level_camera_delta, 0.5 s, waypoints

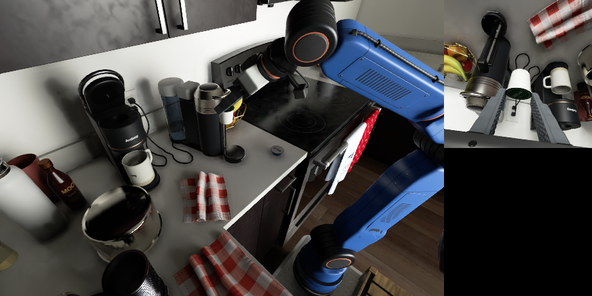R 0 274 526, -56 72 41, -59 0 -81, 48. Camera 574, -2 63 77, 100 4 0

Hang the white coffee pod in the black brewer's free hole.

R324430455501495500497
